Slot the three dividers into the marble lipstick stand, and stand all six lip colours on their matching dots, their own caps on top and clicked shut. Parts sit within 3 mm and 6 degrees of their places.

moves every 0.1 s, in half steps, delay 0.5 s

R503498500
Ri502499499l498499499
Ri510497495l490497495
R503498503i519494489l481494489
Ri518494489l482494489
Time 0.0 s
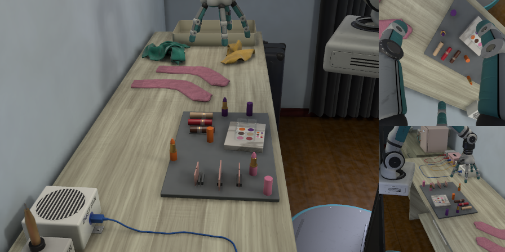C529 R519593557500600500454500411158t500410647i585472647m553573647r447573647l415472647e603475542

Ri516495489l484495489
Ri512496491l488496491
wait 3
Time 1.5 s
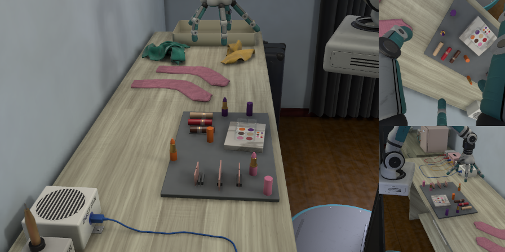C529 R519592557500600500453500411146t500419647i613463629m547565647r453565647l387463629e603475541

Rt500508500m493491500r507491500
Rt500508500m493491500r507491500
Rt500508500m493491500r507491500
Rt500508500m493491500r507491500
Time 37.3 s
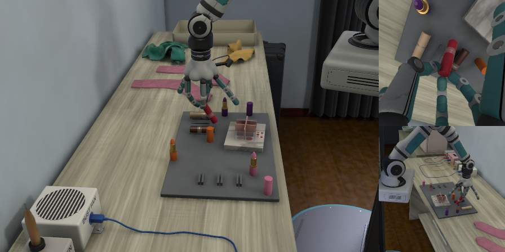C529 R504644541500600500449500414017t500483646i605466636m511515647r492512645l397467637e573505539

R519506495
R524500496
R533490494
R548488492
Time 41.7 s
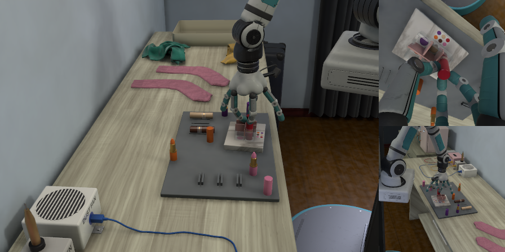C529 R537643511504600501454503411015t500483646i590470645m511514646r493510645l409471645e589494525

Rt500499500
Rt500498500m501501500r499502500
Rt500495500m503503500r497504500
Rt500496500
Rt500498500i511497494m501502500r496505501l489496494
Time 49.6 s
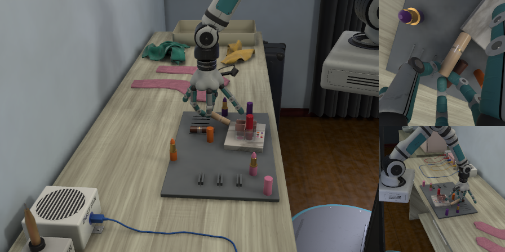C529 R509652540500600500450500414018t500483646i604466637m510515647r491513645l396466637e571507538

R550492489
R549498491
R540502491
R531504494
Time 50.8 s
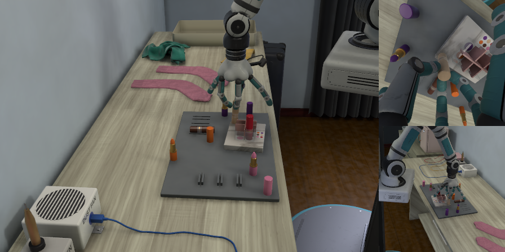C529 R530643535500600500450500414018t500483646i603466637m511515647r491513645l396466637e587495536

R503494500500502500500t500504499m497495498r501499500
R505480497498508499500t500507497i497501502m495493496r503497498l503501502
R506464492498516499500t500508496i496502503m495492495r503496497l506502504
R512458482496532499500t500508496i495502504m495491495l506502504
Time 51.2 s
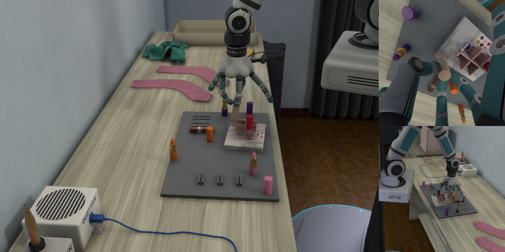C529 R531640535500600500450500414018t500483646i603466637m511515647r491513645l396466637e589494536

R517458473494548498500i494502504r502497499l507502504
R521462468495556496500i493502504r502498499l507502504
R521466468495556496500i493502504l506502503
R521468468494556495500i494502503l506502503
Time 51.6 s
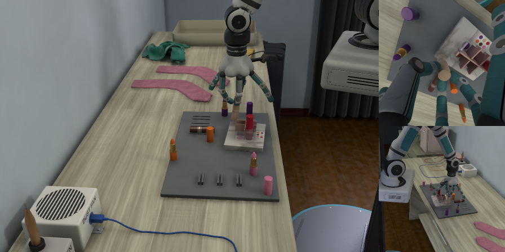C529 R531638535500600500447500415017t500484647i602466637m511515647r491512645l397466637e590493536

R520468469494556495500
R520466469495556493500
R520470469495554493500
R514482476495544493500
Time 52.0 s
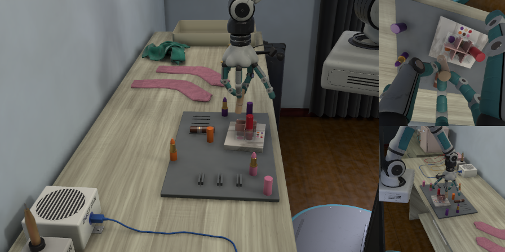C529 R534630530501600496424499436015t500484646i596469642m510514647r492510644l405469642e599489535

R510496485497530495500
R506502492497516497500
Rt500506497i499500501m496491496r501499499
Rt500505498m497492497r501500500
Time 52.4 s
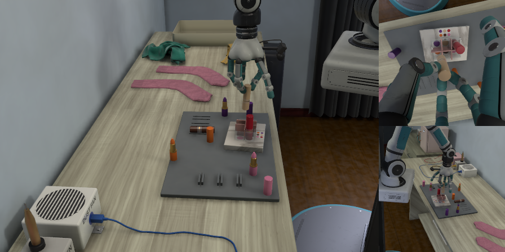C529 R538623523503600492404500472015t500484646i590471644m510514647r492511644l410471645e606486534

Ri500501500
R502500501i501500500l499500500
R500508503498498499500t500506497i501500499
R500520503497498497500
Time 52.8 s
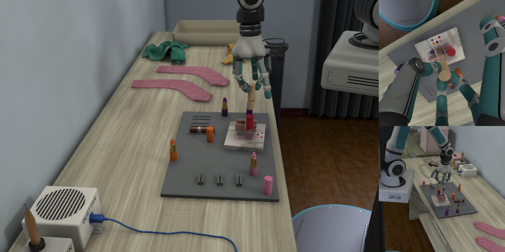C529 R540622518504599489400503496015t500484646i590471644m510514647r492511644l411471645e608486534

R500538503
R502548501i499500500m496492495r501499499l501500500
R503544503
R504534501
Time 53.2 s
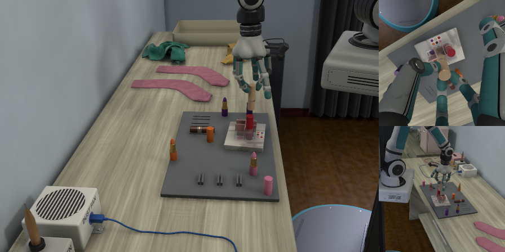C529 R540622519504599489400503496016t500484647i590471645m511514647r492511645l410471645e608486534

R504530501
R502530501t500507496
R502532501
R502532501m496491495r501499499
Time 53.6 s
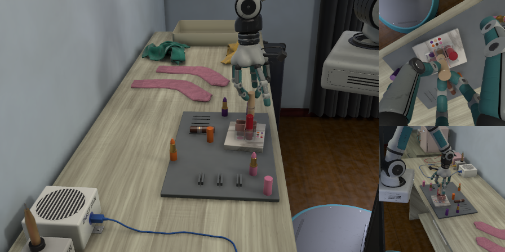C529 R540629519505599487400505495016t500484647i590471644m511514647r492511645l410471645e601488533

R502528501m495491495
R502520501
R502510501
hold
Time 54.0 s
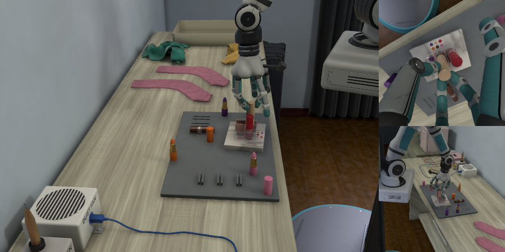C529 R540637519505599487400505495015t500484647i589471645m511514647r493511644l411471645e595491533

Rr502498499
R503498500t500507496
Rt500506497m496493496r501499499
R503500500t500502499m499498499r501500500
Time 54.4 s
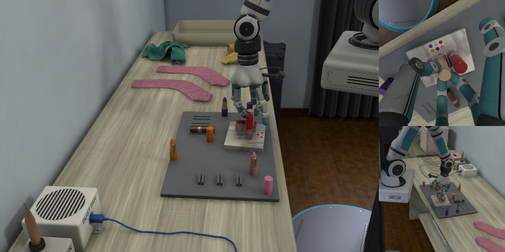C529 R540643519505599487400505495015t500484646i589471645m511514647r493511644l411471645e589494532

Rt500499500m500501500r500501500
Rr499501500
Rt500499500m501501500r499501500
Rt500499500r499501500
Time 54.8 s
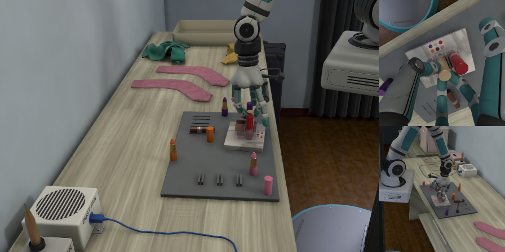C529 R540643519505599487400505495015t500484646i589471645m511514647r493511644l411471645e589494532

Rt500496500i502499499m502502500r498503501l498500499
Rt500495500m502503500
Ri508498496r497504501l493498496
Ri514495492r497504501l488496493
Ri516495490r497503501l487496492
R502496501i514495490r498502501l488496492
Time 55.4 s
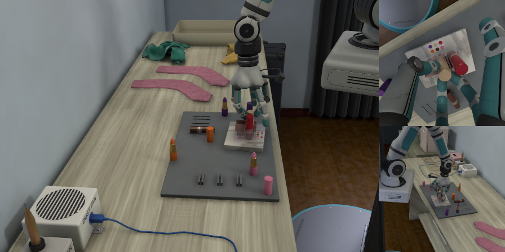C529 R540644519505599487400505495019t500482647i589471645m512516647r492512644l410471645e589494532

R503476497500502500500i509497493l490497493
R503456490500506500500i506498495r499501501l492497493
R505452468503518500500
R505462443504532498500t500499500r499502500l498499498
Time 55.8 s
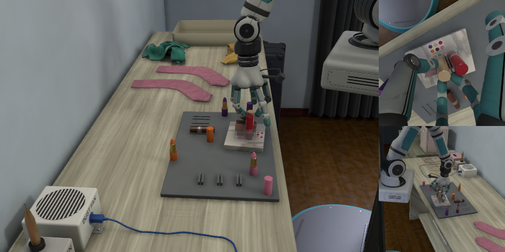C529 R540644519505599487400505495028t500477647i600468639m514519647r489516646l401468640e589494532

R505482414505546497500i501500499l496499496
R505502399507554495500l496499496
R504514393508560496500l497499497
R504518393507560498500l497499497
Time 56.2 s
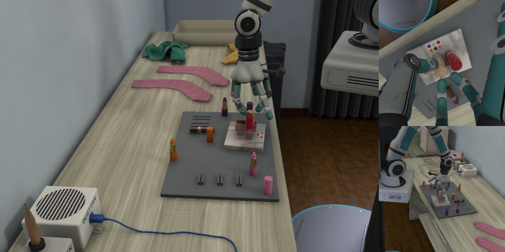C529 R540638517505599487400505499029t500477647i611464631m514519647r487518647l390464631e593492532

R506520391506560499500
R507520393506560499500
R506518394506560499500
R506518394504560501500
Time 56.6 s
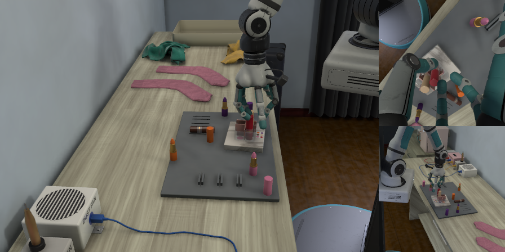C529 R541636498504600491406506534031t500476647i612464630m514519647r486519646l390464632e596491525

R503518397504558501500
R504518406503554500500
R504520431502540501500
R503518461500524503500
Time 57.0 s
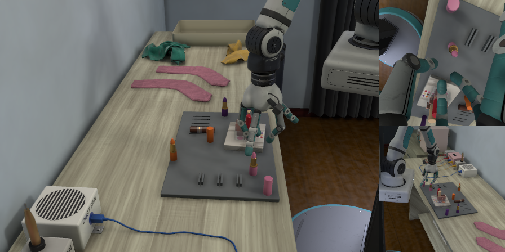C529 R542640475502600496430504571031t500476647i612464629m514519647r486519646l389464631e593495512

R503510484499512502500
hold
R502500501
hold
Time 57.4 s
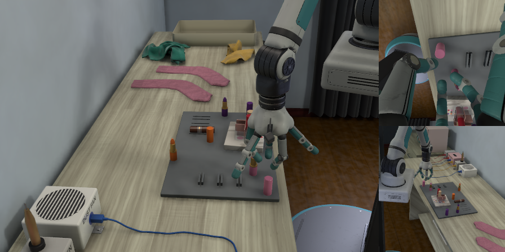C529 R543644454501600500463500593031t500476647i613464629m514519647r486520646l389464631e591502499

hold
hold
R500498503
hold
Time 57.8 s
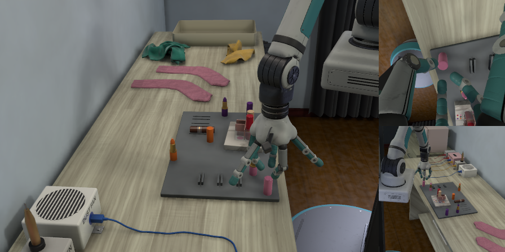C529 R543646450500600500471500596031t500476647i613464629m514519647r486520646l389464631e590505495

R499498502
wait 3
R502514501
R500528503t500502500m498498499r501499500l498499498
R500530503t500505500m497495499r503496500
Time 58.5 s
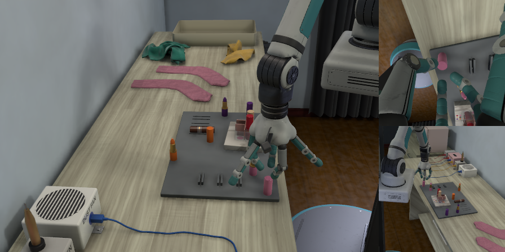C529 R543647450500600500471500596031t500476647i613464629m514519647r486520646l389464631e590505495

R502524501m497495500
R502516501500500500500t500505500m497496500r503496500
Rt500505500m497496500r503496500
R502500501r503496500
Rt500505497i499500501m497496497r502496497
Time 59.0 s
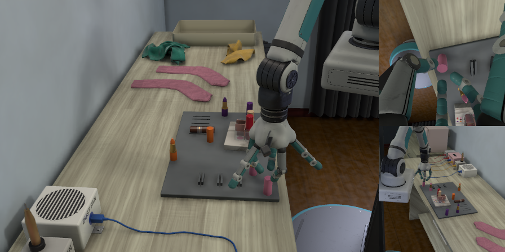C529 R543650450500600500471500596031t500477647i613464629m513519647r486519646l389464631e588506494

Rt500514491i495502504m492489492r507490492l503501502
Rt500519487i494502505m489485489r510486489l506502505
R502496501i494502505m490486490r509487491l508503507
R500480503t500520486i494502505m489484488r511485489l506502504
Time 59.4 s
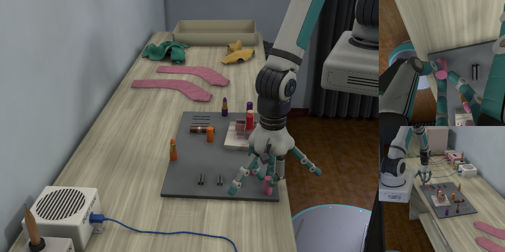C529 R543654450500600500471500596020t500482647i613464629m510514647r489515647l388463630e587509493

R501462506t500518488i494502505m490485489r510486490l503501503
R499450514t500517489i494502504m491486490r510487491
R496444525i494502504m491485490
R489442542i493502504m490485489r510486490l502501501
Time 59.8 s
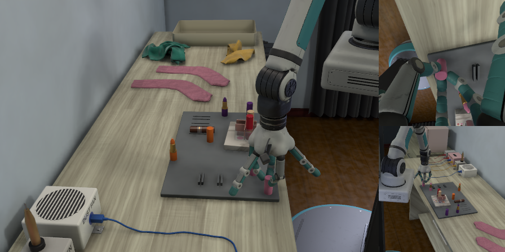C529 R543654450500600500471500596015t500485646i609465633m509512646r491513645l392465634e587509493

R485446560i493502504l504501502
R482456570i493502504l505501503
R481466572i494502503l505501503
R486484556i495502502l505502502
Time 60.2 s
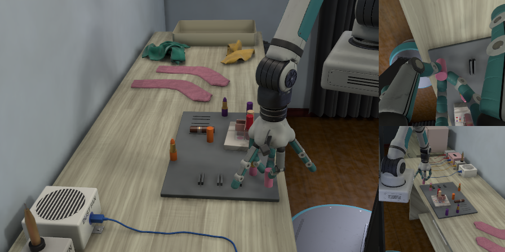C529 R543647452500600500470500596015t500485645i602467638m508512646r491513645l400467640e589505496

R491498534t500518488l503501501
R497504516l502501501
Rl503501501
hold
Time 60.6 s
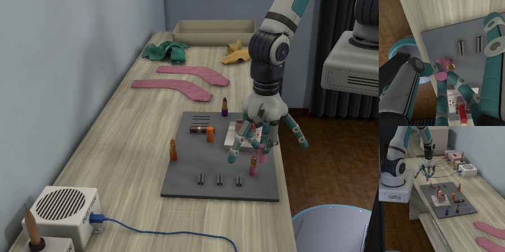C529 R539636463500600499471500596015t500485645i594470643m508512646r491513645l403468641e593498506

hold
R502508501
R500520500
R499528502
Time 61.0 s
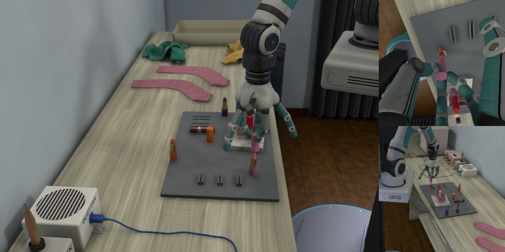C529 R537635471500600500471500596015t500485645i589471645m508512646r491513645l408470644e593496510

R500530500500498500500
R502532501
R502530501
R502528501
